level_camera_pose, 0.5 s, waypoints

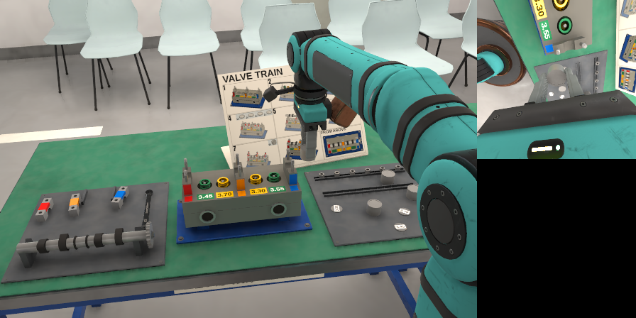R 134 513 857, 1 100 0, -10 0 99, 34. Camera 1500, -3 53 85, 100 5 0
R533628464501600500490500599034

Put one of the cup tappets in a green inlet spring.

R514640471500600500490500599000
